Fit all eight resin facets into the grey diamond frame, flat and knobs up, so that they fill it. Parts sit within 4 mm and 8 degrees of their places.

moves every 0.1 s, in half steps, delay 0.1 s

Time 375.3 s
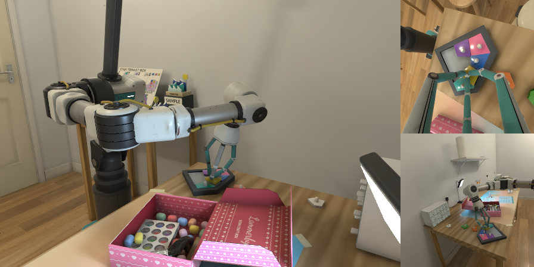C517 R510607475474594522570534437008t500490700i510505699m491505699e453547414

hold
R498500501
R500502503500502500500
R500506503
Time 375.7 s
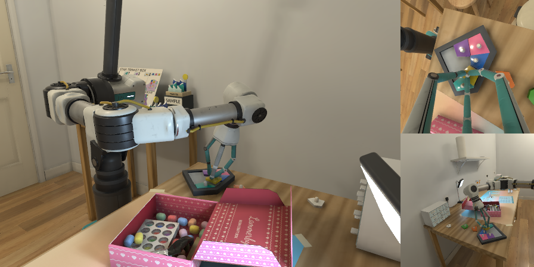C517 R510607475475594523570534437008t500490700i510505699m491505699e452547413

R500508503
R500508500
R500506500
R500502497
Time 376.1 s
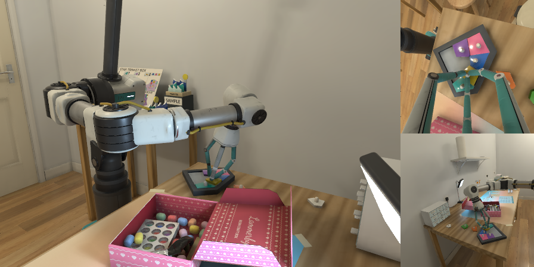C517 R510609475475594523569535436008t500490700i510505699m491505699e452548413

R500502497
R502502499
hold
R501502502
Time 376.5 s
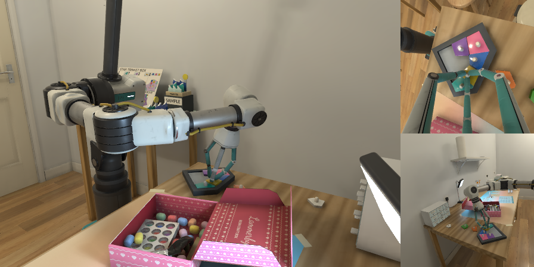C517 R510609474475594523569534436008t500490700i510505699m491505699e452548413

hold
hold
hold
Rt500504499i494497498m505498499
R500496503t500501499i498499499m502499499
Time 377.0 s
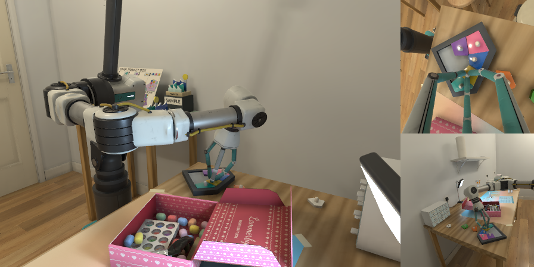C517 R511610474475594523569535436008t500489700i510504699m491505699e452548413

Rt500499500i501500500m499500500
R500494503t500499500i501501500m499501500
R500492503t500498500i502501500m498501500
R498488501t500497500i502501500m498501500
